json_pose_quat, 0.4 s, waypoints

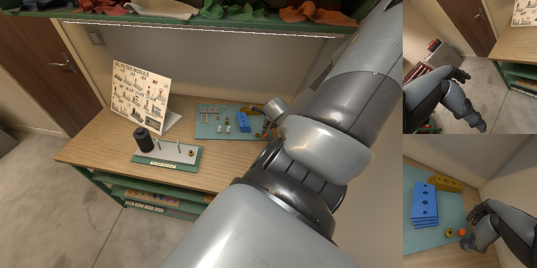R 210 -665 81, 0 0 -100, 1 -100 0, 46, tips 17 15 123, 26 78 124, 6 78 125, -13 40 67. L 542 272 255, 0 0 -100, -100 0 0, 96, tips 17 13 122, 29 -106 123, 6 -107 125, -18 -107 121. Base. Head -48 48. Camera 102 -59 623, 45 -50 -74, -74 -67 0
{"right": {"position": [0.210, -0.665, 0.081], "rotation": [0.001, -1.000, -0.003, -0.002], "gripper": 0.046, "thumb": [0.017, 0.015, 0.123], "index": [0.026, 0.078, 0.124], "middle": [0.006, 0.078, 0.125], "ring": [-0.013, 0.040, 0.067]}, "left": {"position": [0.542, 0.272, 0.255], "rotation": [0.001, 0.707, -0.707, 0.000], "gripper": 0.096, "thumb": [0.017, 0.013, 0.122], "index": [0.029, -0.106, 0.123], "middle": [0.006, -0.107, 0.125], "ring": [-0.018, -0.107, 0.121]}, "base": [0.000, 0.000, 0.000], "head": [-0.839, 0.839]}

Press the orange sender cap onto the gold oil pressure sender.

{"right": {"position": [0.203, -0.677, 0.072], "rotation": [0.001, -1.000, -0.010, -0.002], "middle": [0.006, 0.077, 0.125], "ring": [-0.013, 0.041, 0.066]}, "left": {"position": [0.542, 0.273, 0.254]}}
